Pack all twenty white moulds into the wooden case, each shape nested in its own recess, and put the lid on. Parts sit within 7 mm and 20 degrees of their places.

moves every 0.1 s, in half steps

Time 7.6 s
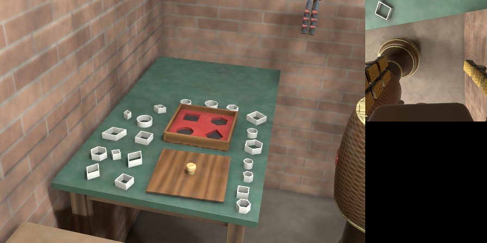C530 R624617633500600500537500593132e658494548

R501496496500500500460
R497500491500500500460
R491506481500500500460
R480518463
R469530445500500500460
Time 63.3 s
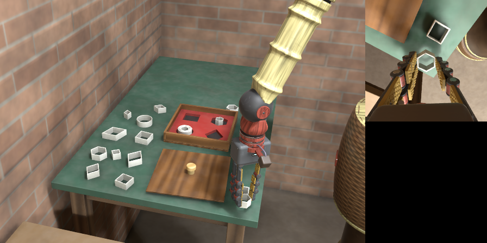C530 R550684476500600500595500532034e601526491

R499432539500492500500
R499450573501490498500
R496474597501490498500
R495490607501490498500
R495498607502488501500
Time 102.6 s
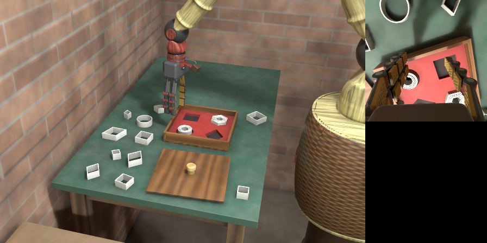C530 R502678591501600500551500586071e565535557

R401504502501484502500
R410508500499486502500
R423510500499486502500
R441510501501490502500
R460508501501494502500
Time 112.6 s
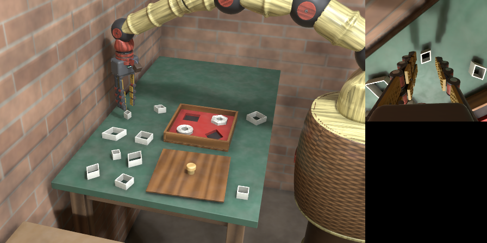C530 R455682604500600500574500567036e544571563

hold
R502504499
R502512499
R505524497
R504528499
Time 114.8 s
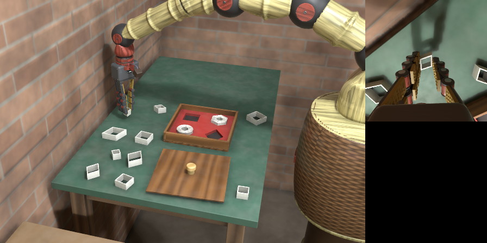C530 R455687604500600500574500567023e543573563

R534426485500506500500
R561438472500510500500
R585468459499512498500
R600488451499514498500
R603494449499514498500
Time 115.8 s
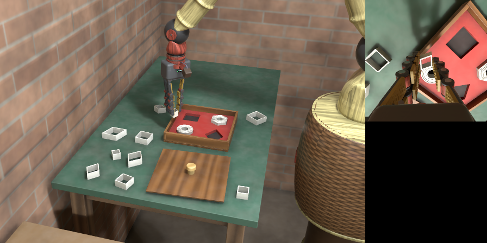C530 R503675581499600500587501549023e568530551

R604498452499512498500
R602500451499512498500
R602504451499512498500
R593508455501512498500
R578512463500510500500
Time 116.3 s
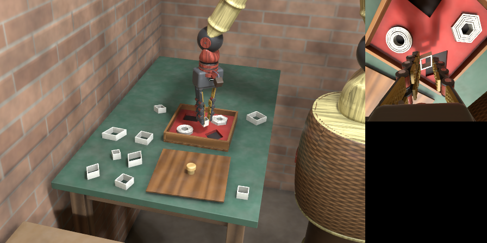C530 R529677568499600501592500539023e580520545

R556512473498508499500
R538508484
R519502493
hold
hold
hold
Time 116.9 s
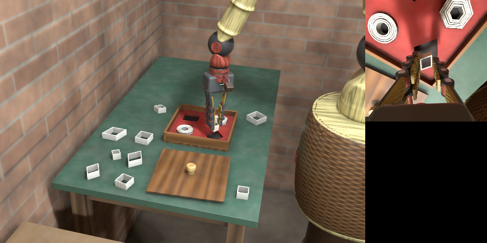C530 R535679565500600500593500536023e583518544

R502500501
R502504501
R502506501
R502506501
R502508501
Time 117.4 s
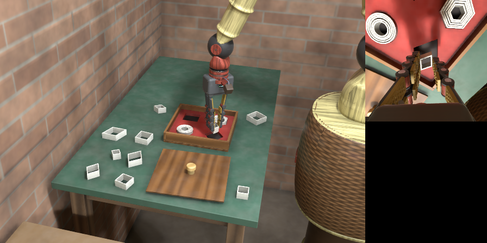C530 R535681565500600500593500536023e582520544

R502508501
R502508501
R502506501
R502506501
R502506501
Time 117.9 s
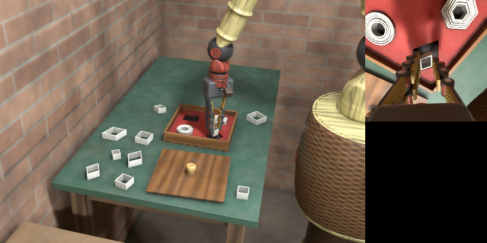C530 R535684565500600500593500536023e580522545

R502508501
R502508501
R502508501
R502508501
R502508499
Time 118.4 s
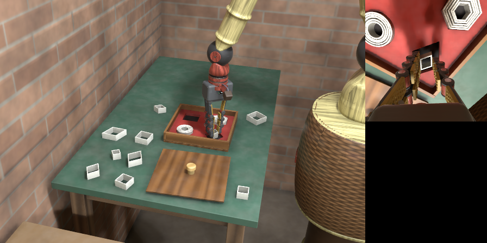C530 R535687565500600500593500536023e578524546

R502506499
R504504501
R504502501
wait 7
R502498501500500500510
R502498501500500500506
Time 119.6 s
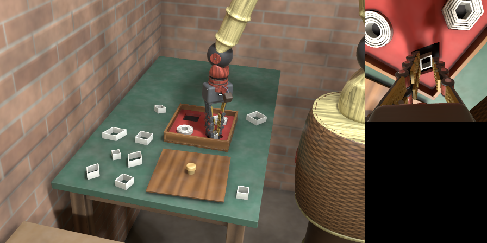C530 R535688565500600500593500536023e578525546

hold
hold
hold
hold
R502494501
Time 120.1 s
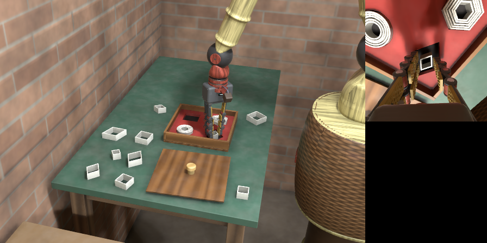C530 R535688565500600500593500536029e577525546

R502482501
R499470502500500500514
R487456515500498500500
R472450531500494500500
R450460554500490500500
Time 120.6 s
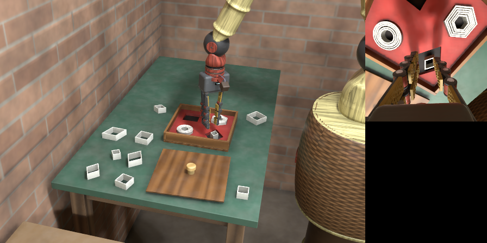C530 R531679570500600500592500539030e581520546

R438482569500488500500
R431494575500488500500
R429498577500490500500
R431496575502490501500
R431496575502488501500
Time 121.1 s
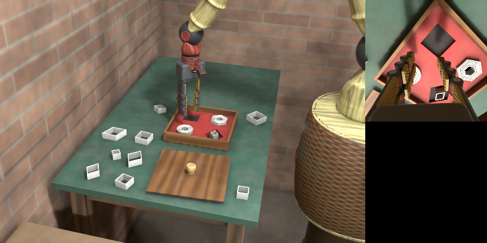C530 R513678588501600499588500548043e573528555

R431496575501488502500
R431498575501490502500
R432502574502490501500
R433506572502490501500
R442512562501490502500
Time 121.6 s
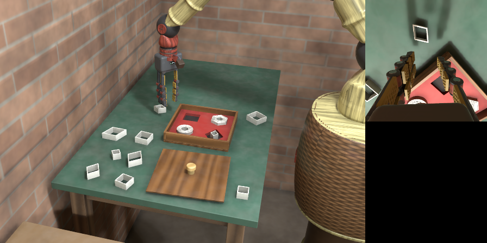C530 R493679610501600499582500557043e563542565

R454512549501492502500
R469510533501494502500
R479506521
hold
R499498502
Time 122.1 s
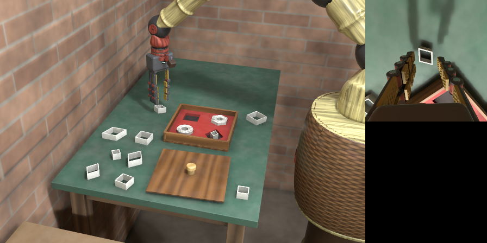C530 R486682617500600499580500560043e559552570

hold
hold
R501496498
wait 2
R501496496
hold
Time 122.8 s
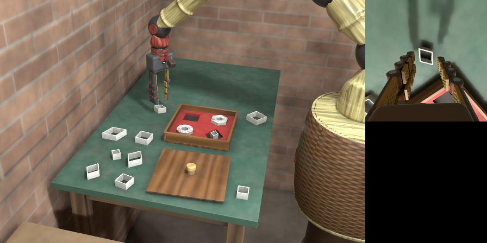C530 R486682617500600500580500560043e559552570

R501496498
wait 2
R501504498
R501512498
R502524499
R502528499
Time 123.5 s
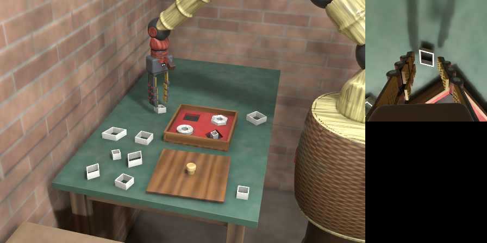C530 R485685617500600500580500560043e558554570

R502524499
R501516498
hold
R502498499
R502494501500500500481
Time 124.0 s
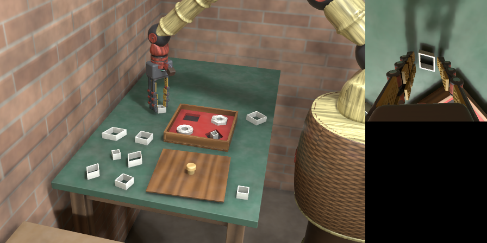C530 R485690616500600500580500560043e557557571

hold
hold
hold
hold
hold
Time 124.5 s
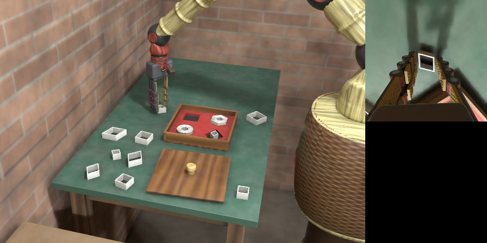C530 R485690617500600500580500560032e557557571

hold
hold
R502494499
R502482499502500501492
R503466497502498501500
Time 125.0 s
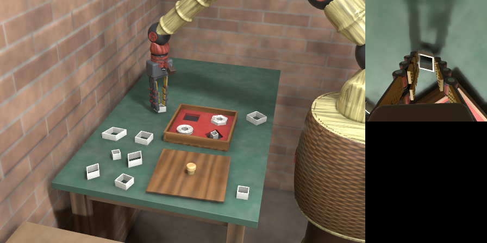C530 R485688617500600500580500560030e557556571

R504448495500488500500
R512442489498478499500
R521446479500470500500
R533460466500464500500
R540476456501462498500
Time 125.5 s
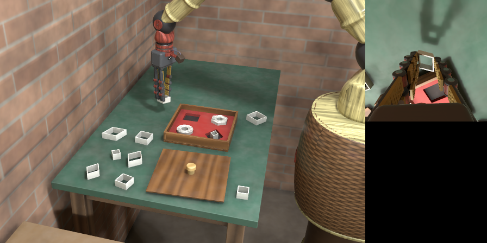C530 R490677613499600500565500576029e562544567

R544486453499462498500
R545494453499460498500
R545496455498460499500
R545498453498462499500
R545496453500462500500
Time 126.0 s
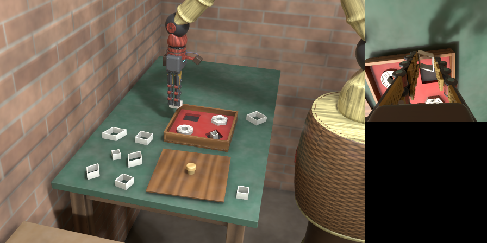C530 R501675600500600500533500594029e568534560

R545496453500462500500
R545496453499462498500
R545496453499462498500
R545498453498460499500
R545498455500460500500
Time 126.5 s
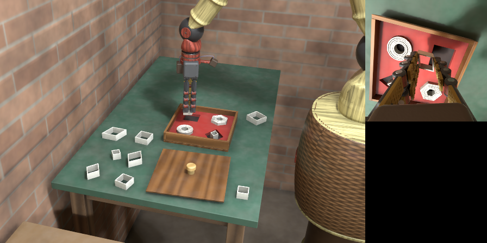C530 R514675587500600500493500600029e574526554

R545498455500462500500
R545498455498462499500
R545500453498462499500
R545502455500462500500
R545504455500462500500
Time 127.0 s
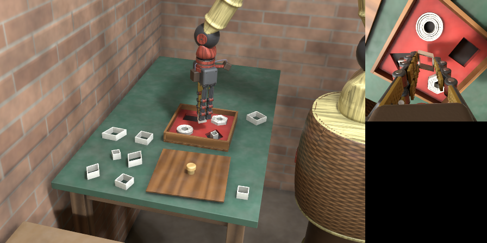C530 R525676576499600500462499592029e579521548

R545506455498462499500
R542508456498462499500
R536508465500472500500
R526506476500484500500
R514502489
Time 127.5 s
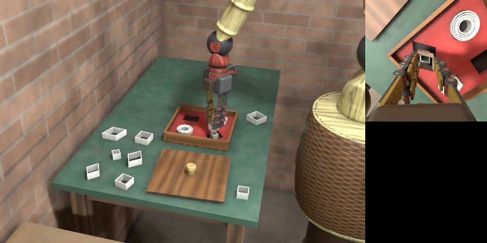C530 R535679565499600500437499578029e583518543

R505500497
hold
hold
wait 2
R504498501
R506498502
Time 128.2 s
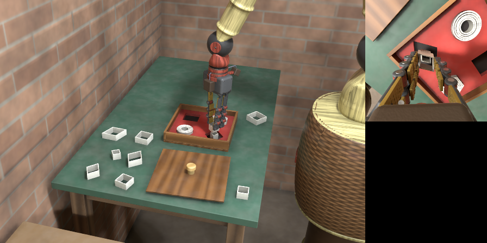C530 R535679565500600500437500578029e583519543

hold
hold
hold
R502500501500498500500
R504504501
R506506502500498500500
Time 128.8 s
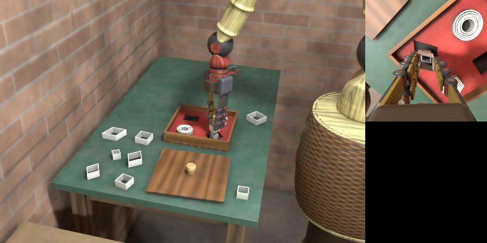C530 R535680565500600500436500577029e582519544

R504506501
R502506501
R502508501
R502508501
R502508501
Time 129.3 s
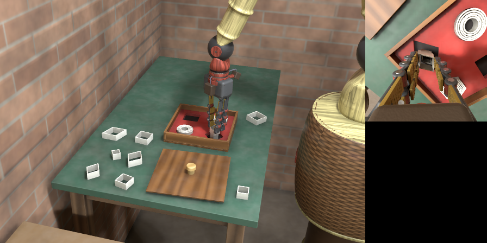C530 R536682565500600500436500577029e581521545

R500508500
R500508500
R502506501
R504506501
R502506501
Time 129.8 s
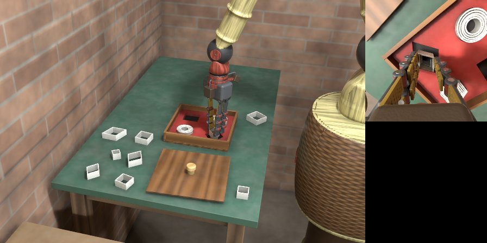C530 R535685565500600500436500577029e579523545

R502508501
R502508499
R502508499
R502506501
hold
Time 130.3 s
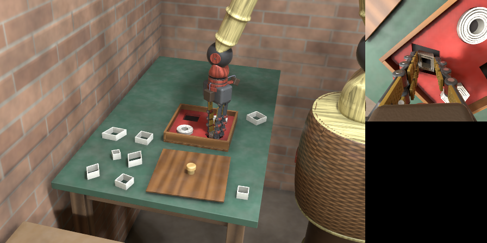C530 R535688565500600500436500577029e578525546

R502498501
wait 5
R502498501500500500510
R504498501500500500506
hold
hold
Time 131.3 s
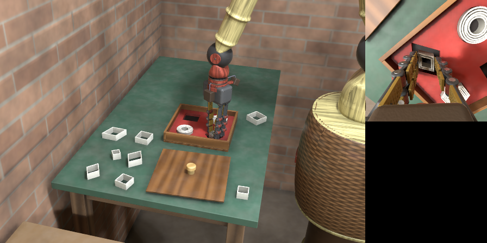C530 R535688565500600500436500577035e578525546

R502494501
R502484501
R500472500500500500514
R484458491500502500500
R463450478500504500500
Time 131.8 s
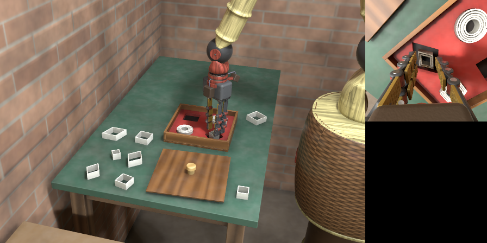C530 R534683565500600500437500577036e580522544

R438460465500504500500
R420480455500504500500
R406494451500504500500
R405498448498504499500
R407498449498504501500
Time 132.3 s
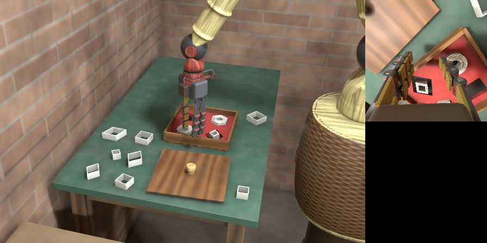C530 R512678553501600501440500580051e571524536

R409496450499504502500
R409494450499504502500
R409496450499504502500
R408498451499504504500
R408498451499504504500
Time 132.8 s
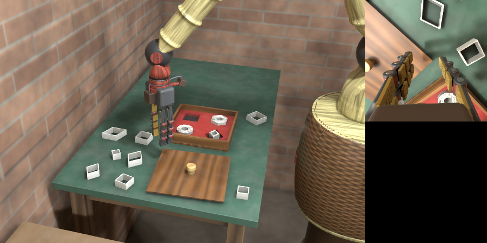C530 R489678540501600501443500582051e559532528

R409496450499504502500
R407496449499504502500
R409498450499504502500
R408498451499504502500
R408500451499504502500
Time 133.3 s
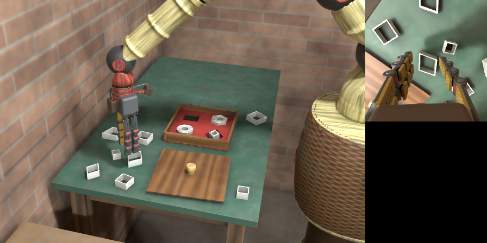C530 R464678526501600501446500584051e546546521

R410504452499504504500
R420510455499504504500
R434512463
R454510474499502502500
R472506483
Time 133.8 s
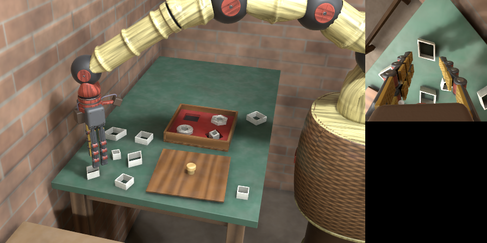C530 R442681514501600500448500586051e536565515

R487502494
hold
hold
R504496501
hold
